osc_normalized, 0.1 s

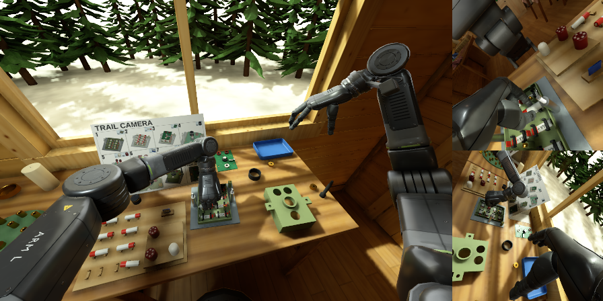R 460 -391 287, 0 0 -100, 50 87 0, 96, tips 15 -12 123, 21 106 124, 4 106 125, -13 107 122, -28 104 102. L 418 -23 26, 0 0 -100, 100 -6 0, 0, tips 16 -37 124, 17 -59 126, 6 -45 63, -10 -43 56, -22 -42 51. Base. Camera 96 -22 563, 74 -17 -65, -22 -98 1

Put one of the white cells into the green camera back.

[0.000, 0.000, 0.000, 0.000, 0.000, 0.000, -1.00, 0.000, 0.000, 0.000, 0.000, 0.000, 0.000, 0.000, 0.000, 0.000, 0.000, 0.000, 0.000, 0.000, 0.000, 0.000, 0.002, 0.000, -0.016, 0.000, 0.000, 0.000, 1.00, 0.000, 0.000, 0.000, 0.000, 0.000, 0.000, 0.000, 0.000, 0.000, 0.000, 0.000, 0.000, 0.000, 0.000, 0.000, 0.000, 0.000, 0.000]
